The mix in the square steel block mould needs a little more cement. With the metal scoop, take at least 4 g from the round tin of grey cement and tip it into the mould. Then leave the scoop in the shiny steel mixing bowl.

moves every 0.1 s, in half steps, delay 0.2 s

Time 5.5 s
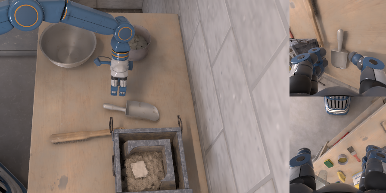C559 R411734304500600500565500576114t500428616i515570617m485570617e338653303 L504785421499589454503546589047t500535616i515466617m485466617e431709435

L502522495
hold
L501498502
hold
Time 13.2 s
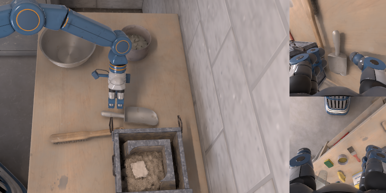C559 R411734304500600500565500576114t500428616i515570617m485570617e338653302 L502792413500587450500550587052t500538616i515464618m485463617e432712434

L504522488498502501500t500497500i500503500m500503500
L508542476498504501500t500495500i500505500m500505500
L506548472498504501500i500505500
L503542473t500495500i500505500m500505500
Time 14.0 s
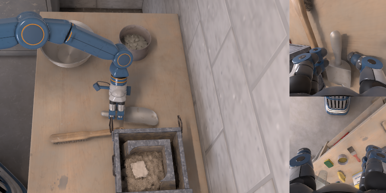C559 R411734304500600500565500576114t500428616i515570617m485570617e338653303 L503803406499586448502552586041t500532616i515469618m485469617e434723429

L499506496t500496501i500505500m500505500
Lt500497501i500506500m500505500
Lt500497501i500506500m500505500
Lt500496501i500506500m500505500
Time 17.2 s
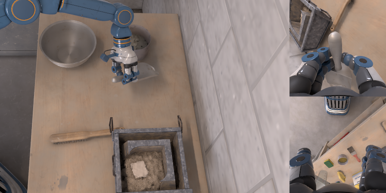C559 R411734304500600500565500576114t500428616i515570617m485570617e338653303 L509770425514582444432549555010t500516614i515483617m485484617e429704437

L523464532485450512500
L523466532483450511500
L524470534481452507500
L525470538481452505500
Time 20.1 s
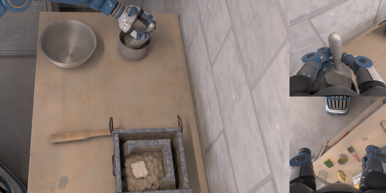C559 R411734304500600500565500576114t500428616i515570617m485570617e338653303 L528767473587538469460520411010t500516615i515483617m485484617e417717457

L503522492515500511500
L507522489521500516500
L508526488524500519500
L509530490527498520500
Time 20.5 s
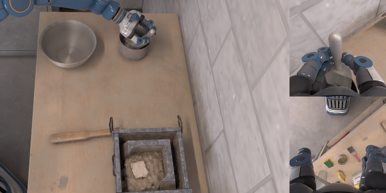C559 R411734304500600500565500576114t500428616i515570617m485570617e338653303 L529772472585545472458524412010t500516615i516484617m486484616e419719455

L504532494529498521500
L498532501527500520500
L493532509524500519500
L489530517523500517500
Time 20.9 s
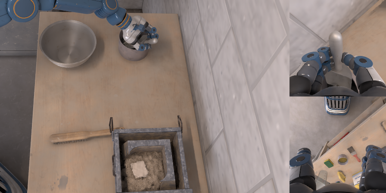C559 R411734304500600500565500576114t500428616i515570617m485570617e338653303 L531778469577561483454536419010t500516615i516484617m486484616e424716449

L486528520520500514500t500484489m497517488
L488518509520502514500t500485489i499513492m498511493
L492506497521506516500t500493494i499505497m498505497
L498496484523510517500t500493495i499504498
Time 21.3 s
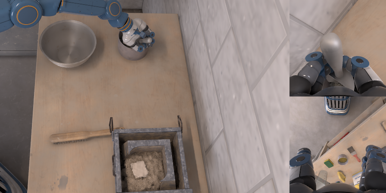C559 R411734304500600500565500576114t500428616i515570617m485570617e338653303 L529783472570572494449543425000t500506609i516496610m487494611e427716444

L501492474525514516500m500505498
L498494471527516515500
L494498479522514513500t500507508i499494509m501494508
Li499496509m501496509
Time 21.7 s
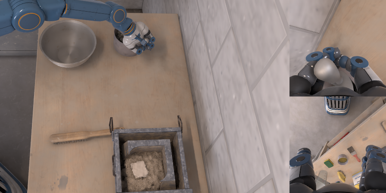C559 R411734304500600500565500576114t500428616i515570617m485570617e338653303 L529783468560580502437549439000t500505608i517496611m484494611e430712438

Lt500505506i499497507m501497507
Lt500500502i499501501m500502502
Li499503499m500505499
Lt500492495i499508496m500508496
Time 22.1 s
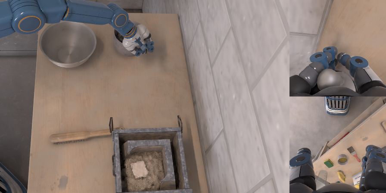C559 R411734304500600500565500576114t500428616i515570617m485570617e338653303 L528783466557582505433550446000t500510615i516491620m485490620e432710434

Lt500485489i500514492m500515492
Lt500482484i500518488m500519488
Lt500487488i500514491m500514491
L500498500t500491494i498509494m501510494
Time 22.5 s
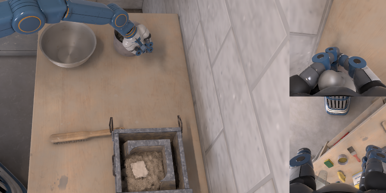C559 R411734304500600500565500576114t500428616i515570617m485570617e338653303 L528783466557582505433550446000t500505612i516496617m484496618e432710434

Lt500495499i497504497m502505497
Lt500500503i498500500m502500500
Lt500504504i498496502m502496502
hold
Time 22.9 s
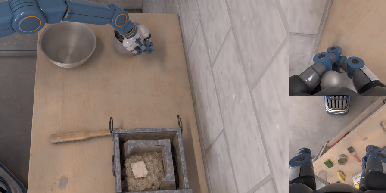C559 R411734304500600500565500576114t500428616i515570617m485570617e338653303 L529783466557582505433550446000t500501611i518500615m482499616e432710434

Li498498501
hold
hold
hold
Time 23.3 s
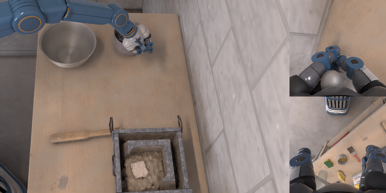C559 R411734304500600500565500576114t500428616i515570617m485570617e338653303 L529783466557582505433550446000t500502613i518497617m481497617e432710434

hold
hold
hold
hold
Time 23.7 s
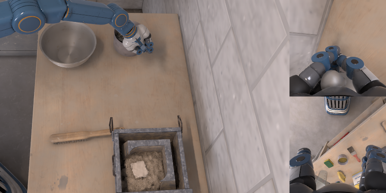C559 R411734304500600500565500576114t500428616i515570617m485570617e338653303 L529783466557582505433550446000t500502613i518497617m481497617e432710434

hold
hold
hold
hold
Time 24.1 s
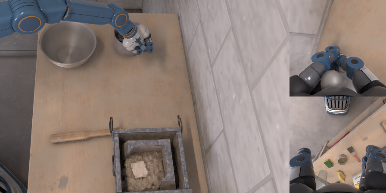C559 R411734304500600500565500576114t500428616i515570617m485570617e338653303 L529783466557582505433550446000t500502613i518497617m481497617e432710434

hold
hold
hold
hold
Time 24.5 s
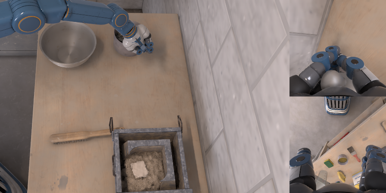C559 R411734304500600500565500576114t500428616i515570617m485570617e338653303 L529783466557582505433550446000t500502613i518497617m481497617e432710434

hold
hold
hold
hold
